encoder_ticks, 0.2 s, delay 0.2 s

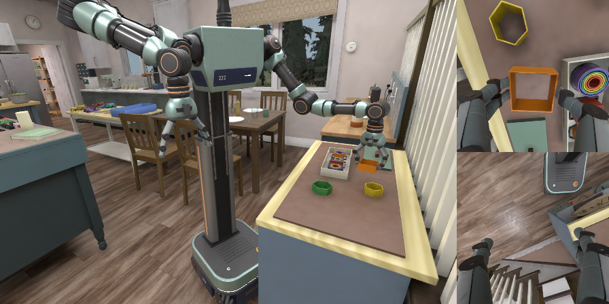R joints -19 111 130 -87 62 133, 364 -369 309, 0 0 -100, 0 100 0, 126, tips 0 -75 146, 12 74 147, -12 74 147. L joints 27 18 66 16 -94 7, 551 389 94, 0 1 -100, -97 -25 0, 63, tips 0 40 145, 12 -40 146, -12 -40 146. Torso joints 842. Base. Camera 968 -616 534, -78 51 -36, 56 82 -5
1832,3311,3529,1062,2755,3560,126,0,-75,146,12,74,147,-12,74,147,2354,2258,2804,2232,977,2132,63,0,40,145,12,-40,146,-12,-40,146,842,0,0,2048

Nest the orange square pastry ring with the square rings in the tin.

1832,3311,3529,1061,2755,3560,126,0,-75,146,12,74,147,-12,74,147,2264,2305,2917,2290,950,1958,49,0,29,143,12,-30,145,-12,-30,145,842,0,0,2048
